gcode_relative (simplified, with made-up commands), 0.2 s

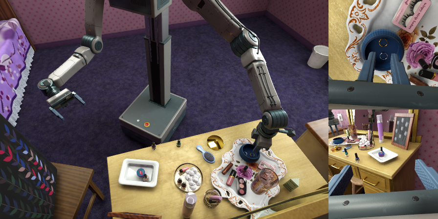R 671 8 941, 17 98 -10, 99 -17 0, 106. L 379 815 845, 1 0 -100, 98 21 1, 25. Camera 972 683 1655, -55 -32 -77, -49 87 -1

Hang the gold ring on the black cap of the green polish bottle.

T2 G91 G1 X-1.1 Y0.3 Z-18.0 A-0.3 B0.3 C2.0 S24.7
